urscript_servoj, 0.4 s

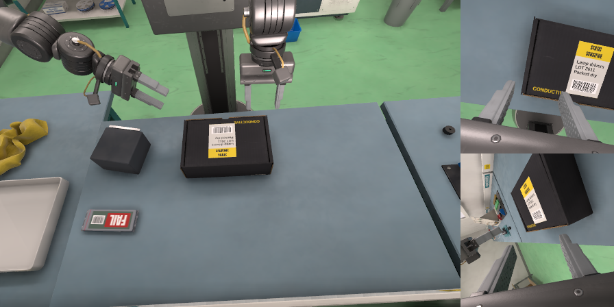R joints 105 56 -113 134 -18 -4 1, 454 -110 169, 26 82 -51, -16 -49 -86, 60. L joints 124 22 -112 112 -69 18 -4, 506 155 180, 14 -1 -99, -5 -100 0, 60. Torso joints 684. Base. Camera 879 79 614, -48 -2 -88, 5 100 -5
servoj([1.8325, 0.9720, -1.9674, 2.3379, -0.3085, -0.0748, 0.0233]) # right
rq_move(116) # right
servoj([2.1676, 0.3823, -1.9552, 1.9614, -1.2118, 0.3086, -0.0684]) # left
rq_move(116) # left
set_torso([0.684])
set_base([0.000, 0.000, 0.0000])

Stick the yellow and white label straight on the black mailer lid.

servoj([1.8352, 0.9767, -1.9657, 2.3357, -0.3121, -0.0673, 0.0236]) # right
servoj([2.1672, 0.3797, -1.9553, 1.9607, -1.2129, 0.3084, -0.0662]) # left
set_base([0.000, 0.000, 0.0004])
